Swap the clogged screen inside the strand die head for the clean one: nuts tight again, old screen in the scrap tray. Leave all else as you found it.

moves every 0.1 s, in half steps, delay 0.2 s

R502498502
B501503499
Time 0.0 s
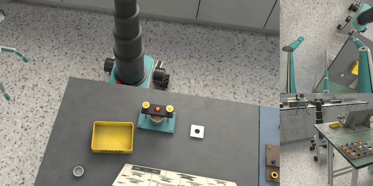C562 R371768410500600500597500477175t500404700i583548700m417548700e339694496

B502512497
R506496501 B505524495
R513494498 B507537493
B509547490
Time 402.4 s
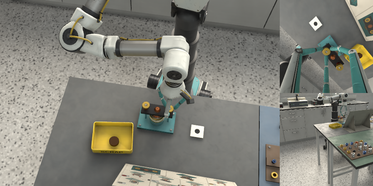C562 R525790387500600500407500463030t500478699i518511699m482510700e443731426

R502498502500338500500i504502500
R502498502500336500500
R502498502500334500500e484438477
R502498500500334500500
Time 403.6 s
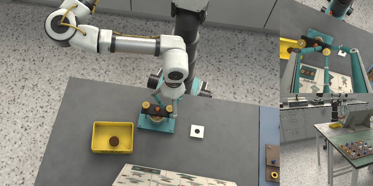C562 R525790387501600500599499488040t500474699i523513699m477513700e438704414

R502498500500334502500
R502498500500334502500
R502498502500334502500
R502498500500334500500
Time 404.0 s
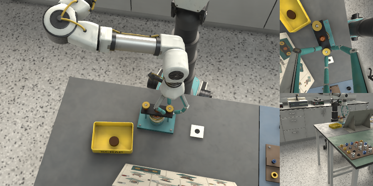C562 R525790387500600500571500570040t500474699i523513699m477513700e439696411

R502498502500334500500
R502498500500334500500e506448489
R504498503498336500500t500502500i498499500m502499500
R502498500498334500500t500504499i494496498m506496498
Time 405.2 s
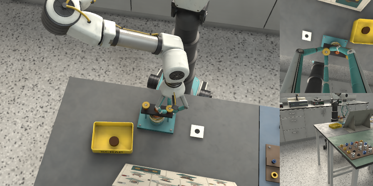C562 R525790387500600500413501550026t500480699i516509699m483509700e443681407

R502498500500644500500i483493494m515490494
R502498500500650500500i482494494
R502498500500652500500t500511497
R502498500500654500500
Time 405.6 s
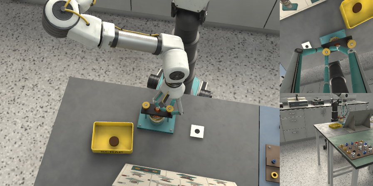C562 R525791387500600500467501594025t500481698i517508699m484510699e441686408

R502496500500654500500
R502498502500654500500
R502498502500654498500e489544518
R502498500500654498500
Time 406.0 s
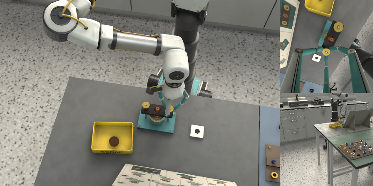C562 R525791387500600500547500588025t500481698i516509699m484510699e440694411

R502498500500654500500
R502498500502654500500m517489493
R502498502502654500500
R502498502500654500500e495544519
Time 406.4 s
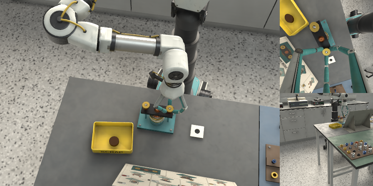C562 R525791387501600500597500525025t500481698i516509699m484510699e439701413

R502498502500654500500
R502498502500654500500t500512496i481492493m517488492
R502498502500654500500t500511497i482493494m516488494
R502498500500654500500i481493493m517488492
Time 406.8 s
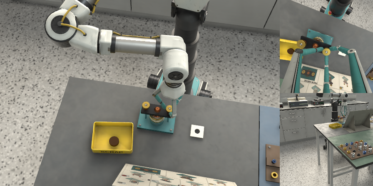C562 R525791387501600500584499445024t500482698i516509699m484510699e438708416

R502498500500650500500m517487493e501546520
R502498500500634500500t500510497i482493494m516488494
R502498502500612500500i481494494
R502498502500576500500t500512496i480494493m516487493
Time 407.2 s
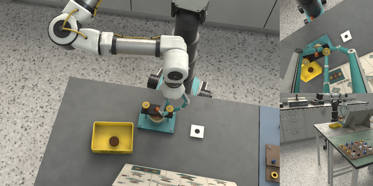C562 R525791387501600500518500402025t500481698i517508699m484510699e439716419

Rt500514496i477493492m518486492
Rt500516495i474491490m521484490
Rt500517494i472491489m522483489
hold
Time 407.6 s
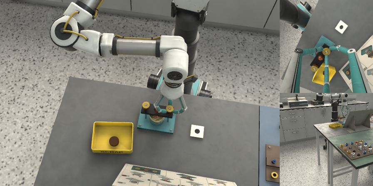C562 R525791387501600500486500401024t500482698i517508699m485510699e439719420

Rm521482490
R502496500500504500500
R502496500500524500500t500515495i473492490
R502496500500546500500
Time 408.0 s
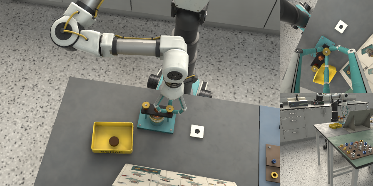C562 R525791387501600500485500401024t500482698i517508699m485510699e439720421

R502496500500566500500
R504496501500570500500i473493490m520483491
R502498502500554500500
hold
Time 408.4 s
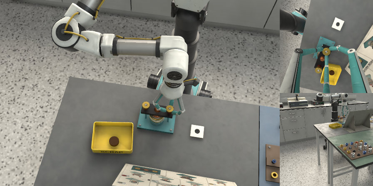C562 R525791387501600500458500409024t500482698i517508699m485510699e440723422

hold
R502496500i473494490m519482491
hold
hold
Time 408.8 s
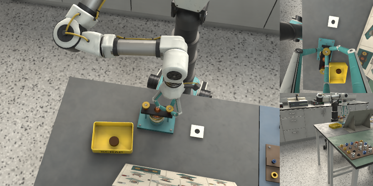C562 R525791387501600499447500415024t500482698i517508699m485510699e440724423

R502496500500522500500i472495490e500500502
R502496500500544500500
R502498500500562500500
R504496501500566500500
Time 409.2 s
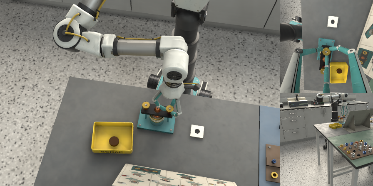C562 R525791387501600499440500420024t500481698i516510699m485510699e440725423

R504496501500550500500i475490490m517481491
hold
hold
Ri476489490
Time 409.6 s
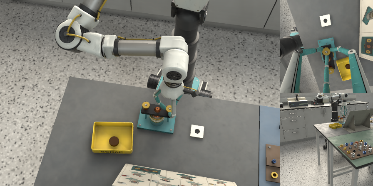C562 R525791387501600499420500440024t500481698i515511699m486510699e441728424

hold
hold
R504496501500522500500
R504496501500538500500
R504498501500538500500
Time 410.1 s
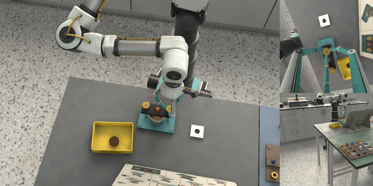C562 R525791387501600499418500443024t500481698i515510699m486510699e442728425

hold
Ri476490491m516479491
hold
hold
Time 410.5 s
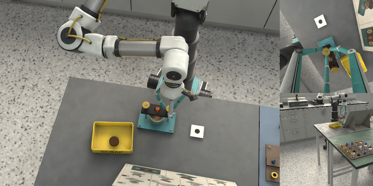C562 R525791387501600499410500456024t500481698i516509698m486511699e442730425

Rt501516495i476492491m515477491
R504496503500506500500t501519493i472490488m519475488
R504496503500524500500t501523492i467487485m524472485e497502504
R504496503500544500500t501524492i466487485m524471485
R504496503500542500500
Rm524470485
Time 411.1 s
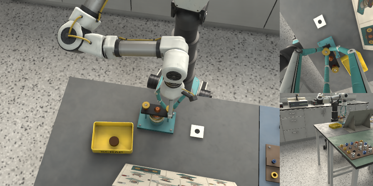C562 R525791387501600499408500462023t500481698i516508698m486511698e443731426

hold
Rt501524491m523468484
hold
Rt501524491i465490484m522467484
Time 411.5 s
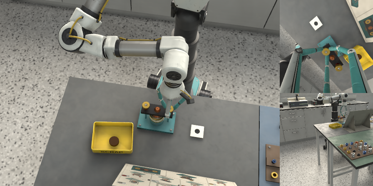C562 R525791387501600499403501475023t500481698i516507698m486511699e443732426

R504496503500504500500t501525491i463489484m524466483
R504496503500516500500t501526490i462488483m525466482
R504496503500532500500t501527490m525465482
R504496503500542500500t501527490
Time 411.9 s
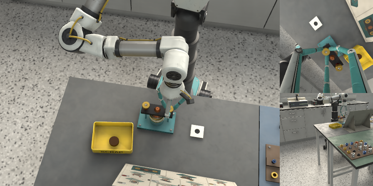C562 R525791387501600499403501476023t500481698i516507698m486511698e443732426

R504496503500546500500
R504496503500536500500
Rt501527490i462490483m524463482
hold
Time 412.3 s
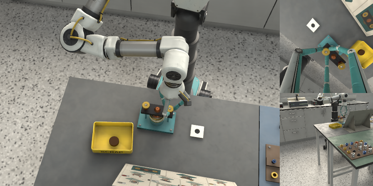C562 R525791387501600499400501496023t500481698i516507698m486511698e444735428

hold
hold
Rt501527490i461491483m524462481
Rt501520493i470493488m523475486
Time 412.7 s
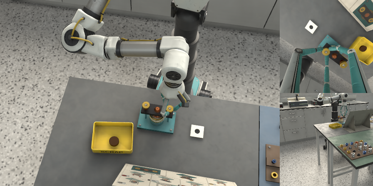C562 R525791387501600499400501501023t500481698i516507698m486510699e444735428

R504496503500502500500t500507498i490498497m507490497
R504496503500494500500t500499500i501500500m499500500
R504498503500464500500t500499500i501501500m498500500e489480492
R504498501500426500500t500498500i501501500m498500500
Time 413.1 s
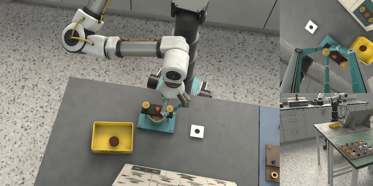C562 R525791387501600499400501501025t500481698i517507699m486512699e445735428

R502498500500386502500t500498500m498500500
R502498500500360502500t500499500m500499500
R502498502500344502500t500501500e476438474
R502498502500346500500t500500501i498501500m500497500
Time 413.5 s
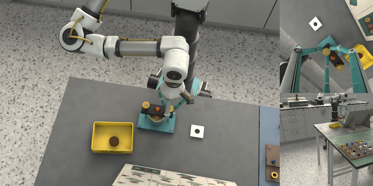C562 R525791387500600500408500462030t500478698i519509699m483512699e442729425

R502498502500382500500t500502501i496500500m503497500
R502498500500428500500t500502501i500502500m499500500
R504498503500464500500t500504500i501501500
R504498503500486500500t500499500i500499500m501500500
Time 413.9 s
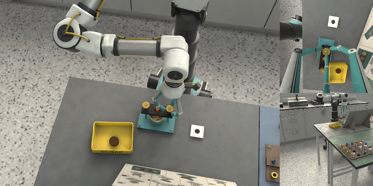C562 R525791387500600499459499409028t500479699i517511699m483510699e440722421

R502498500500514500500t500510497i486491496m515491496
R502498500500538500500t500520492i473484489m528484488
R502498500500540500500
Rt500519493i473487489m525485489
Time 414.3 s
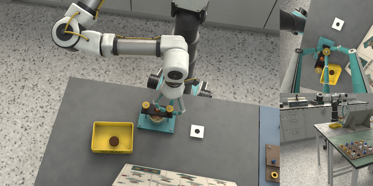C562 R525791387500600499464500407025t500481699i517509699m484509699e440722422

Rt500520493i470488488m525482488
Rt500523491i466487485m528479486
Rt500526490i462485483m531477484
Rt500527490i460485482m532475483
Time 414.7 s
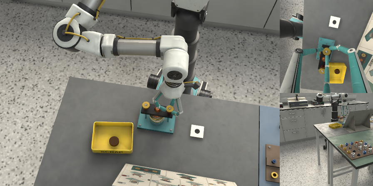C562 R525791387500600499451500413024t500482698i518507699m486511699e440724422

R504498501500502500500
R504498499500514500500i459486482e496498501
R504498499500526500500
R504498499500536500500m531474483
R504498499500538500500i458488482
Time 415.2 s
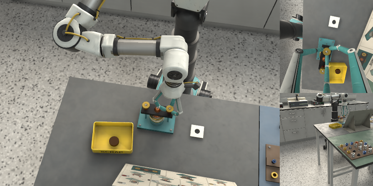C562 R525791387500600499447500415023t500483698i518507699m487511699e440724422

R502498500500530500500m530471482
Ri459491482
Ri459492482m530469482
Rm530468482
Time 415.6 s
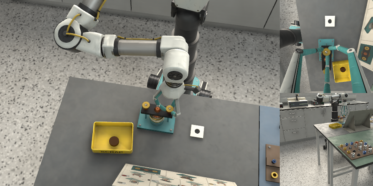C562 R525791387501600499434500425023t500483698i517505699m487513699e441725423

Ri458493482m529467481
hold
Rt500520493i471489488m525480488
Rt500507498i489497497m508491497
Rt500499500i501499500m499500500
Rt500499500i501500500m498500500
Rt500499500i501501500m498500500
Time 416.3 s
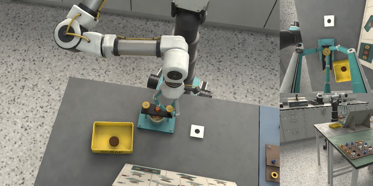C562 R525791387501600499433500426025t500481698i518506699m487514699e441725423

Rt500498500i501501500m498500500
Rt500494500i504504500m494502500
Rt500493501i504506500m493501500
Rt500495501m494500500
Ri501503500m496499500
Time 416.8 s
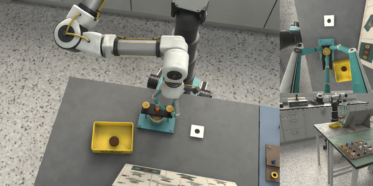C562 R525791387501600499432500426037t500475698i523510699m480515699e441726423

R504494501
R504476501
R500458500500496500500t500499500i501501500m499500500
R485450504500470500500
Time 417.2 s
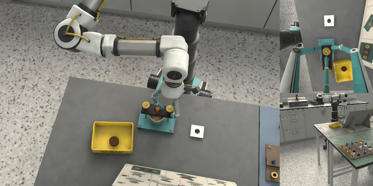C562 R525790387501600499432500426042t500473699i524513699m476514699e441725423

R468452509500440500500
R445464511500412502500
R429476514500392502500e429438532
R418490516500382502500
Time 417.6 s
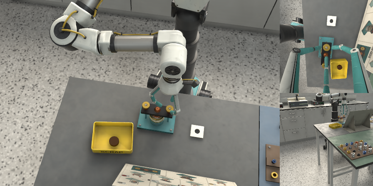C562 R521783388501600499453500412044t500472699i525514699m476514699e436719423

R416500516500378500500
R424514515502384500500
R437526511502396500500
R460542507500428502500
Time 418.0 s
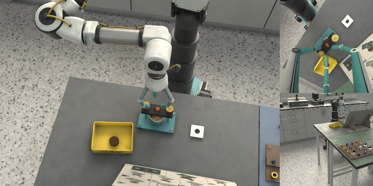C562 R508783390501600499514499401044t500472699i525514699m476514699e425711431

R479550504t500502500i498499500m502499500
R495542503500482500500t500504500i496498500m504498500
R500524502500494500500t500504500
Rt500504500i496498500m504498500
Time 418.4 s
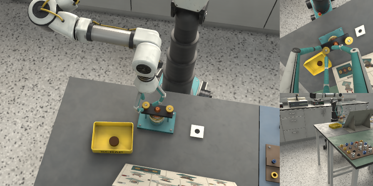C562 R502790391501600500544499410040t500474699i523513699m478513699e422712435

Rt500504500i496498500m503498500
Rt500504500i496498500m503498500
Rt500504500i496498500m503498500
Rt500504500i496498500m503498500
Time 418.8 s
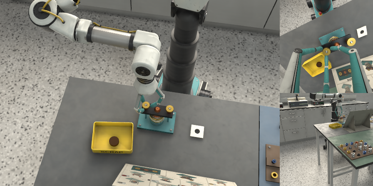C562 R502791391501600500545499411029t500479699i518510699m482511699e422712435

Rt500499500i500501500m504498500
Rt500506498i493496497m507496498
Rt500517494i478487491m520488492
Rt500522492i473484488m526485488
Rm525485489
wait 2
R504498501500514500500
R504498501500528500500
R504498501500542500500e499504504
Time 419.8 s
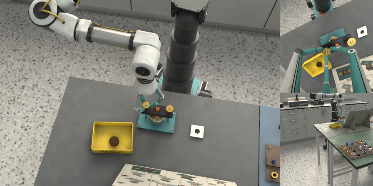C562 R502791391501600500545499411024t500482698i516510699m485509699e422712435

R504496501500544500500
R504496501500534500500t500521493i471486488m525482488
Rt500524491i466486486m527478486
Rt500527490i462485484m529475484
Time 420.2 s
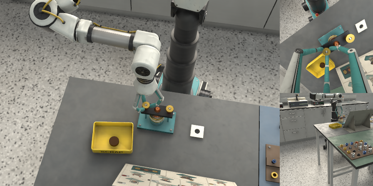C562 R502791391501600500526499403024t500482698i518507699m487512699e422713436

Rt500528489i461485482m530473482
Ri461486482m530472482
hold
R504498501500502502500t500530488i458485480m532470480
R504498501500514502500t500531487i456485479m533469479
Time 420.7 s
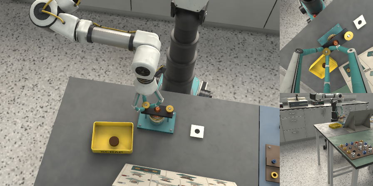C562 R502791391501600500521499402023t500482698i517506698m487512699e422714436

R504496501500526500500t500532487m534468479
R504496501500536500500i455486479m533467478
R502496500500538500500
R504496501500530500500i454488479m532464478
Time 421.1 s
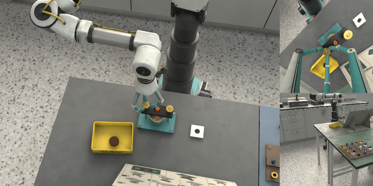C562 R502791391501600500511500401023t500483698i518505698m488513698e423714436

hold
Ri454491479
R500498500
Ri455493479m533463477
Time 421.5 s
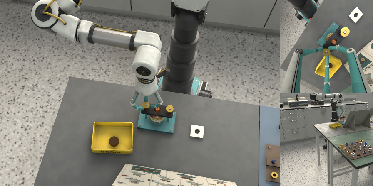C562 R502791391501600500499500400023t500483698i516504698m485512699e423716436

Ri454494479
R500498500500504500500
R502498500500508500500t501531487i454495479m533462477
R502498498500514500500
R504498499500518500500t501531488i453497480m532461477
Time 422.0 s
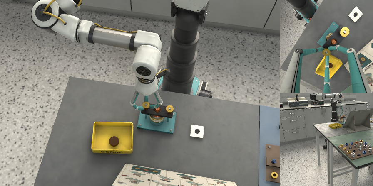C562 R503791391501600500498500400023t500483698i516504698m485512699e423716436

R504496499500520500500
R504496499500522500500t501531488i454499480m532459476
R504498499500522500500
R504498499500522500500t501530488i455500481m532458476
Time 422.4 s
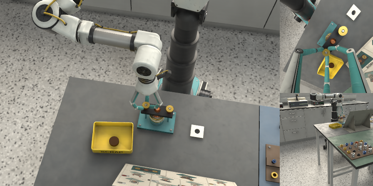C562 R503791391501600500489500401022t500483698i515504698m484512699e423717436

R506498499500520500500
R504496499500516500500t501530488i455501481
R504496499
hold
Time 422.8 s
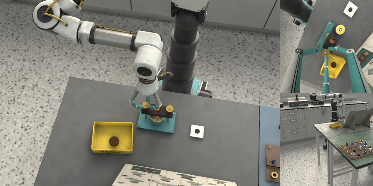C562 R503791391501600500480500402022t500483698i513505698m481510699e424718436

Ri457500481m538463475
hold
Ri459499482
R502496500500504500500
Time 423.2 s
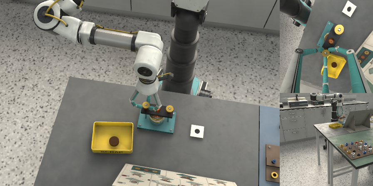C562 R504791391501600500478500402023t500483698i511507698m478508699e424718436

R502496500500510500500m540465475
R502496498500518500500
R502498498500524500500t500528489i460500482
R500498498500528500500
R500496498500528500500
R504498501500528500500t500531488i477485489m542466474
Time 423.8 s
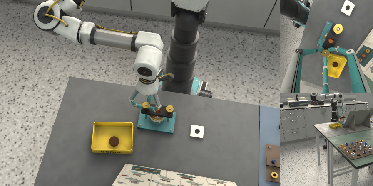C562 R503791391501600500471500404023t500483698i511508698m479508699e424719437

R504494490t500531487i501477498m534500487
Rt500530488m533503489
R500494486498506500500t500530488i498484497m533502489
Ri496486495
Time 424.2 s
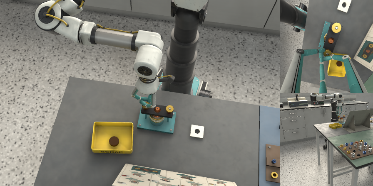C562 R504791392501600501459501409020t500490696i479500685m493483690e425720437

Rt500492503i523501513m500521508
Rm502520508
Rt500496502i533509512m493520507
R503500494t500495500i535515510m489523505
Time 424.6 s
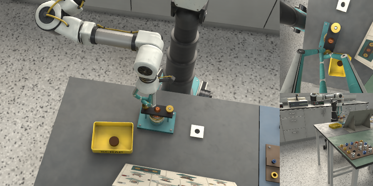C562 R504791392501600500457501409022t500487698i480499688m492483694e425720437

R504500499t500503500i530512510m495520504
R502500500t500498500i534512511m492523505
R503500496i535512511m492524506
R503494496t500492500i545516510m485529505
